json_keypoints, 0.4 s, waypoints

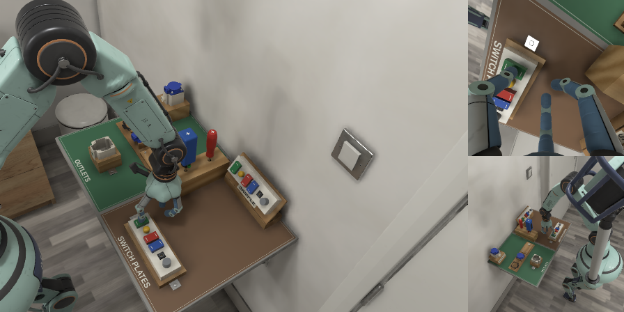R 394 -22 863, -5 -1 -100, 99 9 -5, 47, tips 0 -60 149, 15 9 146, -15 9 146. Base. Camera 164 -578 1776, 42 53 -74, 86 -49 14
{"arm": {"points": [400.2, -21.3, 983.3, 360.4, -25.5, 865.3, 427.4, -19.4, 861.6], "thumb": [0.0, -59.9, 148.7], "index": [15.3, 9.1, 146.3], "middle": [-15.0, 8.8, 146.2]}, "base": [0.0, 0.0, 0.000]}

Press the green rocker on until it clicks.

{"arm": {"points": [393.5, -22.5, 987.7, 336.1, -28.2, 867.7, 450.7, -17.5, 867.6], "thumb": [0.0, -53.2, 145.6], "index": [50.1, 29.1, 146.6], "middle": [-50.7, 28.8, 146.5]}}
